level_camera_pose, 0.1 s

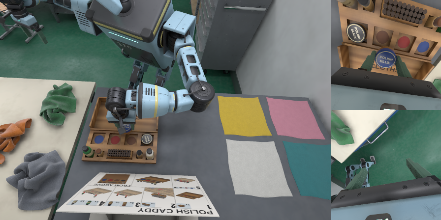R -671 566 815, 0 100 0, -89 0 45, 110. L -151 686 348, 0 100 0, -100 0 3, 53. Base. Camera 770, 4 84 54, 100 -4 0
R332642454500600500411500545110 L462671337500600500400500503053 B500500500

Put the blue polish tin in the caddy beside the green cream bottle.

L452671335500600499400500503046
